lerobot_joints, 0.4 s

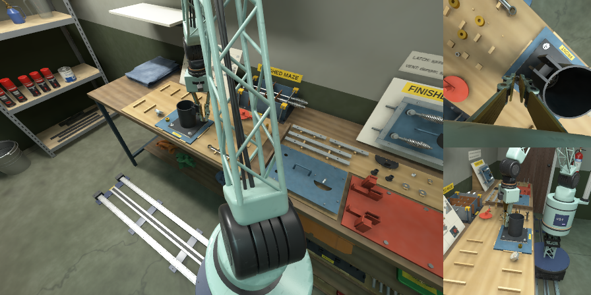R joints 41 35 114 -2 33 -162, 533 -452 61, -5 1 -100, 84 54 -3, 11. Torso joints 105. Base. Camera 24 145 678, 37 -56 -74, -83 -55 0
{"j1.pos": 41.3, "j2.pos": 35.5, "j3.pos": 114.1, "j4.pos": -2.4, "j5.pos": 33.0, "j6.pos": -162.1, "grip.pos": 7, "t1.pos": 105.1, "forward.pos": 0.0, "left.pos": 0.0, "turn_left.pos": 0.0}

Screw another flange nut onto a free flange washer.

{"j1.pos": 41.2, "j2.pos": 35.8, "j3.pos": 114.0, "j4.pos": -2.6, "j5.pos": 32.9, "j6.pos": -161.8, "grip.pos": 0, "t1.pos": 105.1, "forward.pos": 0.0, "left.pos": 0.0, "turn_left.pos": 0.0}
